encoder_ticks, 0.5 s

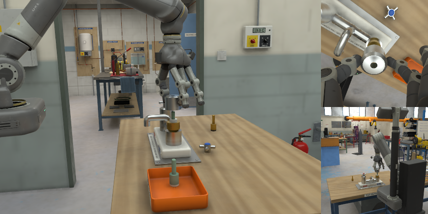R joints -24 33 -52 96 6 77 13, 599 -131 201, 0 0 -100, 36 -93 0, 49, tips 0 -38 176, 30 100 174, 0 34 178, -30 95 176. Torso joints 791. Camera 304 -1018 349, 27 95 -19, 96 -28 -3
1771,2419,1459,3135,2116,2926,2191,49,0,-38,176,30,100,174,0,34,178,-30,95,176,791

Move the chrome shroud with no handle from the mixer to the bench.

1834,2480,1457,3053,2136,2978,2234,34,0,-23,172,30,99,175,0,11,171,-30,94,176,791
